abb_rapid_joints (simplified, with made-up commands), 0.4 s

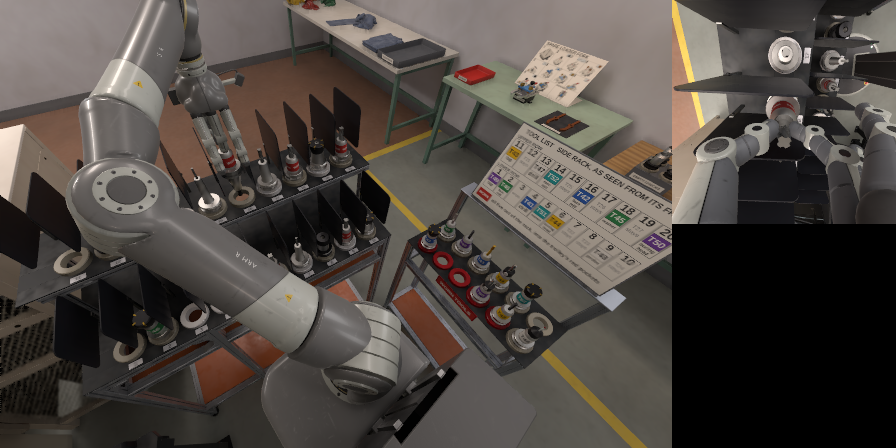R joints -37 56 -93 72 -76 -129 17, 654 -51 1415, 0 0 -100, -99 16 0, 9, tips 0 -18 175, 30 95 176, 0 15 178, -30 99 175. Torso joints 979. Base. Head -40 52. Camera -1 108 1841, 47 -40 -79, -64 -77 0
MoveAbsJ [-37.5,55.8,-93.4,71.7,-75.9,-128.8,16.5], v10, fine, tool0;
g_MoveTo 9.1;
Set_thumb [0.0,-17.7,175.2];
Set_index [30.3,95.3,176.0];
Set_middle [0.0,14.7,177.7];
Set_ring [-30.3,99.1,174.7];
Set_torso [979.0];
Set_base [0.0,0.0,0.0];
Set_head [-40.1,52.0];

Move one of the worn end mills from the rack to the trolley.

MoveAbsJ [-38.4,55.4,-95.5,72.3,-74.2,-131.4,17.4], v40, fine, tool0;
g_MoveTo 0.0;
Set_thumb [0.0,7.0,163.4];
Set_index [30.3,95.2,175.9];
Set_middle [0.0,-23.2,155.9];
Set_ring [-30.3,94.6,176.5];
